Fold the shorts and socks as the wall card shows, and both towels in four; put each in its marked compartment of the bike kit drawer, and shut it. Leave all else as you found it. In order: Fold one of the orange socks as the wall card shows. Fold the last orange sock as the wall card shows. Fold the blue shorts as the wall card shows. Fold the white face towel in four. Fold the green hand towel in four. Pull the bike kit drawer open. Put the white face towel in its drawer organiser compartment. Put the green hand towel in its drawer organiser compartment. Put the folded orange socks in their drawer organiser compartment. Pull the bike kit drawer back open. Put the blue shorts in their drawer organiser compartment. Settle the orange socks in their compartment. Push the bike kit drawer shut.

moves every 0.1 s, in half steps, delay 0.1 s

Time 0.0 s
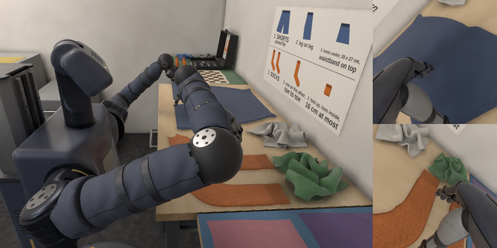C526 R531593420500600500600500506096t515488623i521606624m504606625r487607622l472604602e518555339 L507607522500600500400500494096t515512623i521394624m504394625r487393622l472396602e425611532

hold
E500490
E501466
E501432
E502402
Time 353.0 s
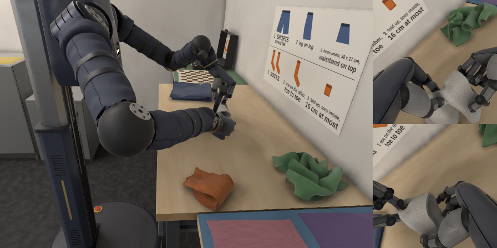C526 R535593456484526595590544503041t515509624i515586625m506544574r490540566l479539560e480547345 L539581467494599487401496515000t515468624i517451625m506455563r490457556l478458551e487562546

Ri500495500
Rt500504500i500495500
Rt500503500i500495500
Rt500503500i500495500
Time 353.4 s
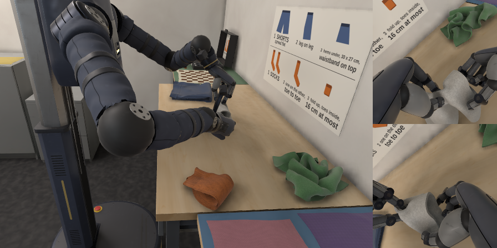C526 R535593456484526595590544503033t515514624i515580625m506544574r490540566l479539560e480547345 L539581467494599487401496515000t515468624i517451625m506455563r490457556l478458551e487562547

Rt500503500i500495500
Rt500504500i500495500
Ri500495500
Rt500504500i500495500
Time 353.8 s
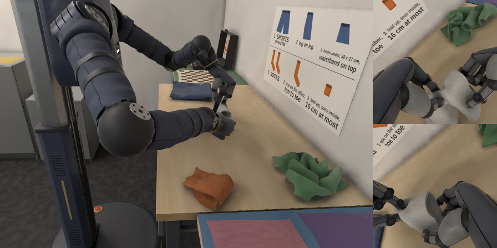C526 R535593456484526595590544503026t515518624i515573625m506544574r490540566l479539560e480547345 L539581467494599487401496515000t515468624i517451625m506455563r490457556l478458551e487562547

Rt500504500i500495500
Rt500504500i500495500
Rt500504500i500495500
Rt500504500i500495500
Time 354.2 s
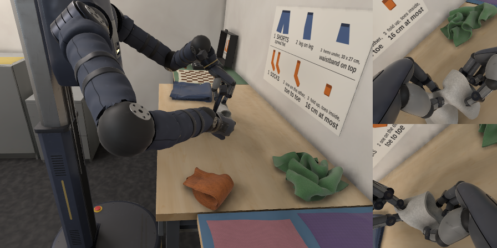C526 R535593456484526595590544503019t515522624i515568625m506544574r490540566l479539560e480547345 L539581467494599487401496515000t515468624i517451625m506455563r490457556l478458551e487562547

Rt500504500i500495500
Rt500504500i500495500
Rt500504500i500495500
Rt500504500i501495500
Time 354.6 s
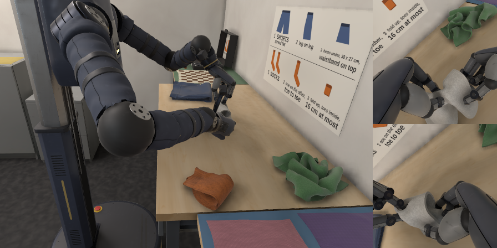C526 R535593456484526595590544503011t515527624i515562626m506544574r490540566l479539560e480547345 L539581467494599487401496515000t515468624i517451625m506455563r490457556l478458551e487562547

Rt500504500i501494500
Rt500504500i501494500
Rt500504500i501494500
Rt500504500i501494499
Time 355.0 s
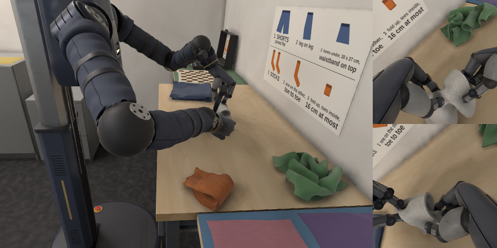C526 R535593456484526595590544503003t515532624i516555626m506544574r490540566l479539560e480547345 L539581467494599487401496515000t515468624i517451625m506455563r490457556l478458551e487562547

Rt500505500i501494498
Rt499506500i500494498
Rt499506500
Rt500503499i500499500
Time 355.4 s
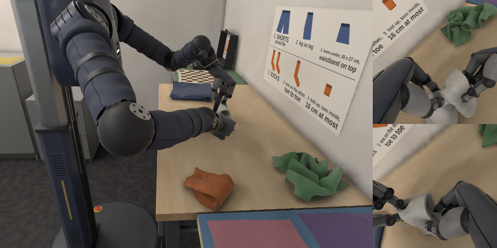C526 R535593456484526595590544503000t515533625i517552626m506544574r490540566l479539560e480547345 L539581467494599487401496515000t515468624i517451625m506455563r490457556l478458551e487562547

Rt501515495i502487495m500500499r500500499l500500499
Rt503526490i505475489m500500497r500500497l501500497
Rt504533485i507469483
R498498500i506470484m500500497r500500497
R498498501m500500497r500500497l501500497
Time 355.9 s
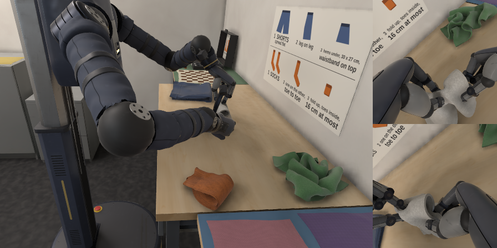C526 R535592456484526595590544503000t515535625i517551625m506544572r490540564l479539557e480547345 L539581467494599487401496515000t515468624i517451625m506455563r490457556l478458551e487562547

Rm500500497
R498500501m500500497r500500497
Rm500500497r500500497l500500498
R498500501m500500497l500500498
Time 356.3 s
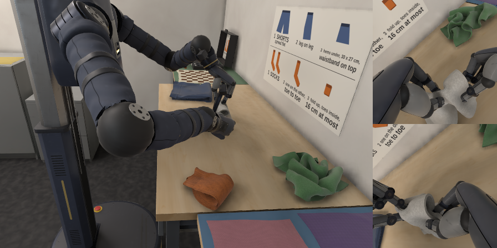C526 R535592456484526595590544503000t515536625i517551625m506544568r490540560l479539554e480548345 L539581467494599487401496515000t515468624i517451625m506455563r490457556l478458551e487562547

R498498501m500500497r500501497
R498498501m500500497l500501498
R498500500m500501498
R498500500m500501498r499501499
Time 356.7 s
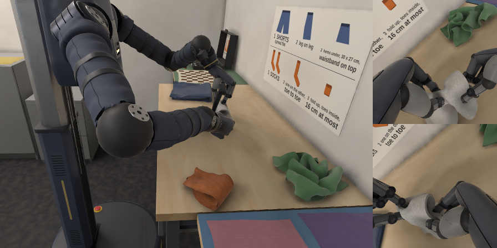C526 R534592457484526595590544503000t515536625i517551625m506544564r490541557l479540552e479548345 L539581467494599487401496515000t515468624i517451625m506455563r490457556l478458551e487562547

R498498501l500501499
Rr500502499
R498500501l500501500
R498500501l500501500
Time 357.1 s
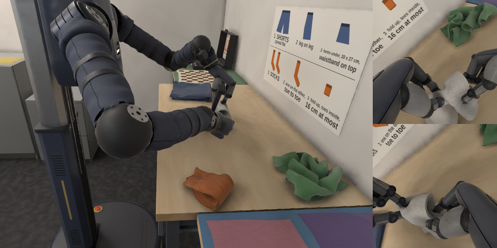C526 R534592457484526595590544503000t515536625i517551625m506545562r490542556l478541551e479548344 L539581467494599487401496515000t515468624i517451625m506455563r490457556l478458551e487562547

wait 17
Lt503473489i505525486r499500501l500500501
Lt501488496i501507496m500501504r500500503
Lt500505500i498485500m500502508r500502508l501502504
Lt500512500i498479501m500500507r500502505l501503507
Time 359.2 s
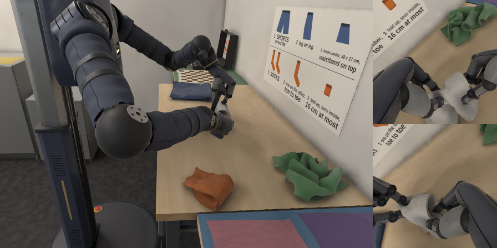C526 R534592457484526595590544503000t515536625i517551625m506545562r490543556l478542551e479548344 L539581467494599487401496515000t515467624i517448625m506456565r490458558l478458552e487562547

Lt501513501i499479500m500500504r500501503l501502506
Lm500500502r500500502
Lt500503500i500496499m500500502l500500502
Lm500500502r500500502
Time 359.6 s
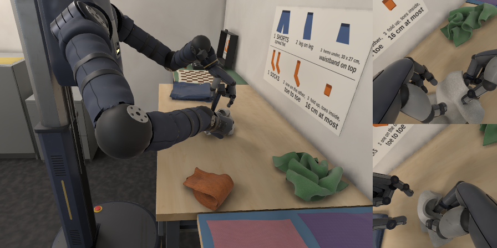C526 R534592457484526595590544503000t515536625i517551625m506545562r490543556l478542551e479548344 L539581467494599487401496515023t515480625i515426625m506457572r490459563l479461558e487562547

Lt500499500i500501500m500500502r500500502
hold
hold
hold
L501480515500502498500
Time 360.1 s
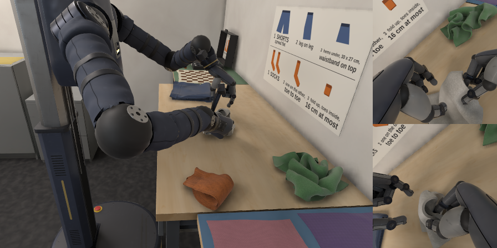C526 R534592457484526595590544503000t515536625i517551625m506545562r490543556l478542551e479548344 L539581467494599487401496515022t515479624i515427625m506457574r490459565l478461559e487562547

L501462531499506496500
L504462552498514491500e489476555
L508476570500522490500
L512488583501528488500
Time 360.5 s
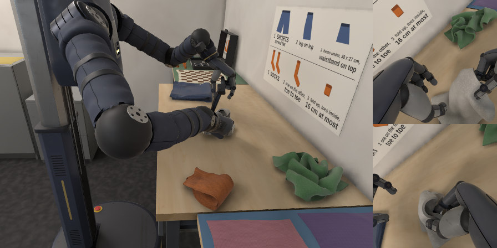C526 R534592457484526595590544503000t515536625i517551625m506545562r490543556l478542551e479548344 L539575475498599487403501523022t515479624i515427625m506457574r490459565l478461559e486559553

L517498589499530485500
L522502588499528485500
L523504584501526488500
L520506569500520490500
